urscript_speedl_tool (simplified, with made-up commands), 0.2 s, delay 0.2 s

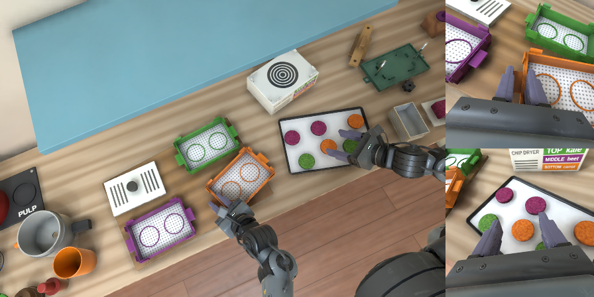R 280 891 329, -66 57 49, 60 0 80, 65. L -91 902 155, -57 59 57, 71 0 71, 23. Base. Camera 959, -8 94 34, 100 8 0

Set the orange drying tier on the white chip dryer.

right: speedl(in_tool([0.000, 0.000, 0.000, 0.00, 0.00, 0.00]), a=5)
right: rq_move(79)
left: speedl(in_tool([0.119, 0.188, 0.017, -0.06, 0.02, 0.05]), a=5)
left: rq_move(218)
set_base([0.000, 0.000, 0.00])
